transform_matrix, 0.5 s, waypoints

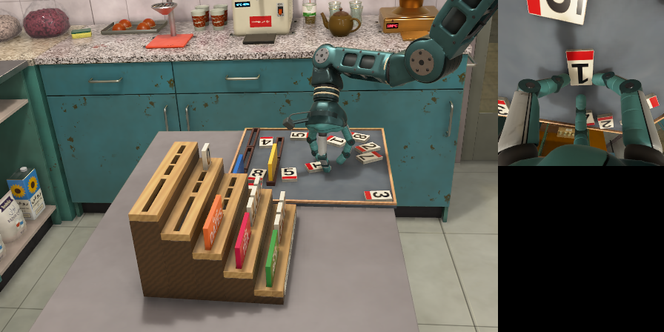R 451 -116 24, -7 -4 -100, -1 -100 4, 38, tips 0 -28 152, 25 14 152, -21 12 151. Base. Camera 179 1066 644, 34 -82 -46, -93 -35 -6
matrix: 0.998 -0.007 -0.067 0.451 -0.009 -0.999 -0.039 -0.116 -0.066 0.040 -0.997 0.024; gripper: 0.038; thumb: 0.000 -0.028 0.152; index: 0.025 0.014 0.152; middle: -0.021 0.012 0.151
base: 0.000 0.000 0.000

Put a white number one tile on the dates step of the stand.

matrix: 0.997 -0.007 -0.075 0.450 -0.010 -0.999 -0.040 -0.116 -0.075 0.040 -0.996 0.037; gripper: 0.022; thumb: 0.000 -0.025 0.151; index: 0.020 0.012 0.150; middle: -0.020 0.011 0.150
